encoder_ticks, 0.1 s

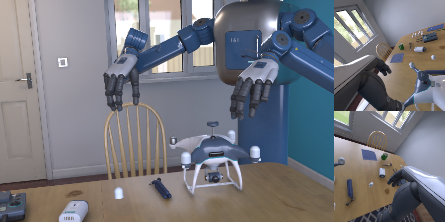R joints 50 48 -44 115 45 -87 44, 742 -261 1068, -1 0 -100, 100 6 -1, 103, tips 22 3 177, 34 126 178, 9 130 178, -14 57 94, -30 56 84. L joints 32 42 -31 128 31 -87 48, 684 202 1051, 14 -12 -98, -99 3 -14, 103, tips 22 -3 177, 34 -126 178, 9 -129 178, -14 -57 94, -31 -55 85. Torso joints 448. Camera 1795 620 1283, -82 -54 -18, -54 84 -4
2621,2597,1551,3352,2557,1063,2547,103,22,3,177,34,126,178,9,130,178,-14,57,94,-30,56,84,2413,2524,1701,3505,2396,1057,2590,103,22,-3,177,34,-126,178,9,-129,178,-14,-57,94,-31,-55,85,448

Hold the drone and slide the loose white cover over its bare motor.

2604,2563,1526,3286,2525,1131,2506,87,22,12,177,33,116,178,9,119,178,-14,57,94,-30,55,85,2298,2580,1740,3562,2360,1208,2627,85,22,-14,177,34,-116,178,9,-119,178,-14,-57,94,-30,-55,85,448
